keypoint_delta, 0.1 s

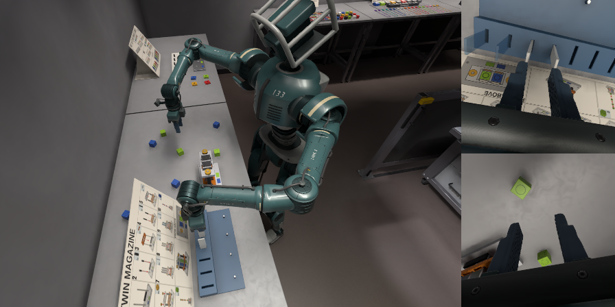R -271 750 862, 1 100 1, 7 -1 100, 40. L -116 750 346, 3 100 3, 18 2 -98, 26. Base. Camera 919, -1 74 67, 100 1 0

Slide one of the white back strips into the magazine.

R500499500 L500510471499500498499501498 B500500500
